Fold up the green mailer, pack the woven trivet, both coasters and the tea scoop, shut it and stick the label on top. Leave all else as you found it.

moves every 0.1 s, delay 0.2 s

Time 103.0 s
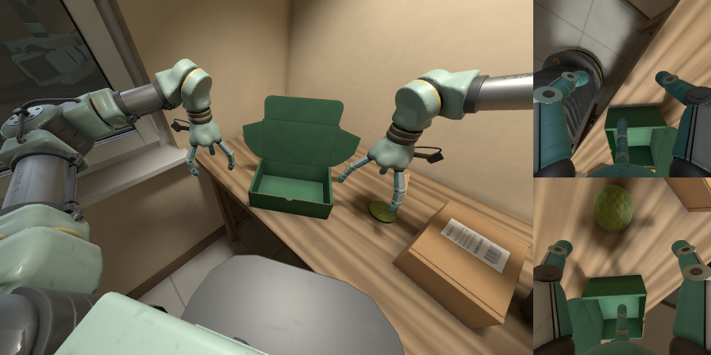C544 R573591337499600499429499430142t500418646i571541646m429541646e608509279 L456592361500600500475500597103t500560646i552470647m449471646e398544322

B498484522
hold
hold
hold
hold
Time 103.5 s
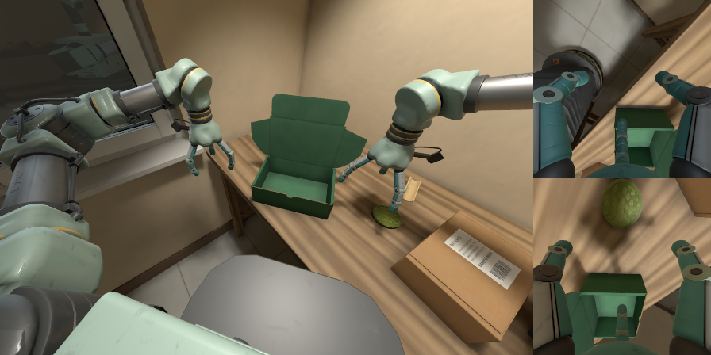C544 R573591338499600500429499430142t500418646i571541646m429541646e605509280 L455591362499600501475499597103t500560646i552470647m449471646e395544325

hold
hold
hold
hold
hold
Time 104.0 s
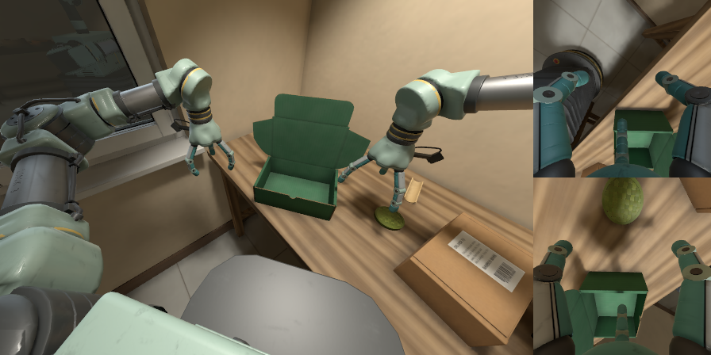C544 R573591337499600499429499430142t500418646i571541646m429541646e606509279 L456591362500600500475499597103t500560646i552470647m449471646e397544325

hold
hold
hold
R522500487e519509488
R543500476e535513473
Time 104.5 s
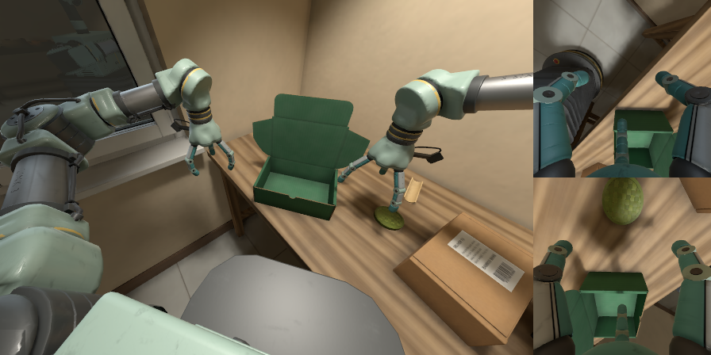C544 R573591337499600499429499430142t500418646i571541646m429541646e606509279 L456591362500600500475500597103t500560646i552470647m449471646e397544324

R559501468e547519461
R563501465e544519458
R563501465500501500500e542522456
R563501466e538524456
R562501466e533524456
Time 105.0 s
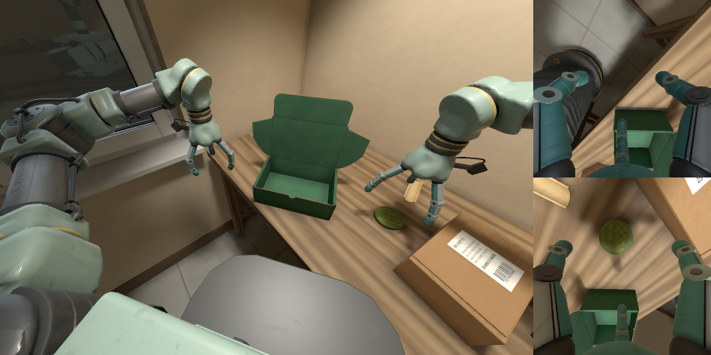C544 R595591326499600500428499430142t500418646i571541646m429541646e624516263 L456591362500600500475500597103t500560646i552470647m449471646e397544325

R562501466e528524457
R562500466e524523457
R562500466
R562501466e516520462
R562501466500501499500e513519466
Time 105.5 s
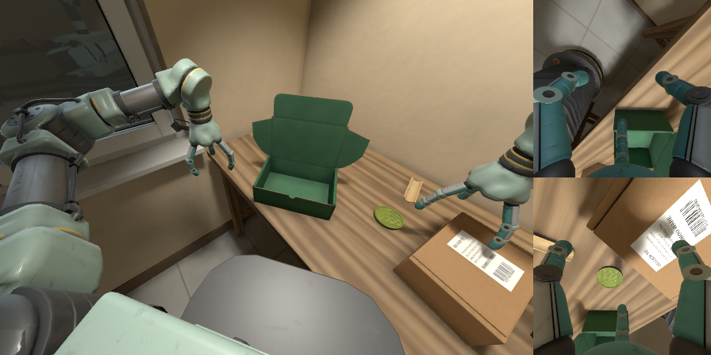C544 R623592312499600500428499431142t500418646i571541646m429541646e637526242 L456591362500600500475500597103t500560646i552470647m449471646e397544325

R562501466e511521468
R562500466e508517470
R562501466e506515476
R562500466e505515481
R561500466
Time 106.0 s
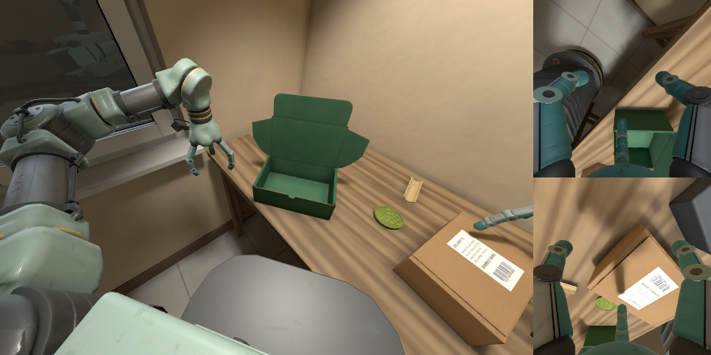C544 R650593297499600500427499431142t500418646i571541646m429541646e641534227 L456591362500600500475500597103t500560646i552470647m449471646e397544325

R561501466
R561501467500501499500
R561502467
R556510469
R549521472
